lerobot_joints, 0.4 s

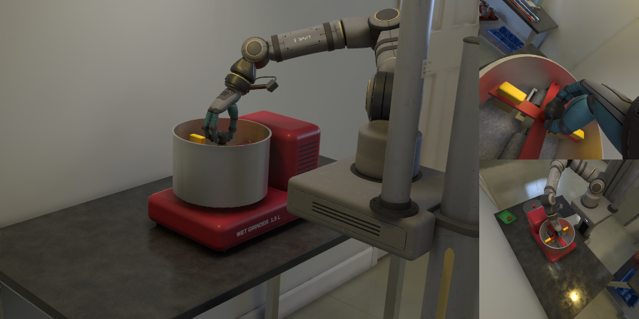R joints 60 67 81 108 141 -49 126, 451 100 231, -2 1 -100, 14 99 0, 33, tips 12 15 104, 21 60 105, 6 61 105. Torso joints 587. Base. Camera -679 1227 731, 65 -69 -33, -72 -70 4
{"j1.pos": 60.0, "j2.pos": 66.5, "j3.pos": 80.9, "j4.pos": 107.7, "j5.pos": 141.4, "j6.pos": -49.2, "j7.pos": 126.4, "grip.pos": 41, "thumb_x.pos": 12.3, "thumb_y.pos": 14.6, "thumb_z.pos": 104.2, "index_x.pos": 20.9, "index_y.pos": 59.7, "index_z.pos": 105.0, "middle_x.pos": 5.7, "middle_y.pos": 61.4, "middle_z.pos": 105.0, "t1.pos": 586.8, "forward.pos": 0.0, "left.pos": 0.0, "turn_left.pos": 0.0}

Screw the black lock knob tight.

{"j1.pos": 45.4, "j2.pos": 76.7, "j3.pos": 82.7, "j4.pos": 86.8, "j5.pos": 141.6, "j6.pos": -80.3, "j7.pos": 92.4, "grip.pos": 50, "thumb_x.pos": 11.9, "thumb_y.pos": 9.9, "thumb_z.pos": 104.3, "index_x.pos": 20.9, "index_y.pos": 65.2, "index_z.pos": 105.2, "middle_x.pos": 5.5, "middle_y.pos": 65.8, "middle_z.pos": 105.0, "t1.pos": 586.8, "forward.pos": 0.0, "left.pos": 0.1, "turn_left.pos": 0.0}
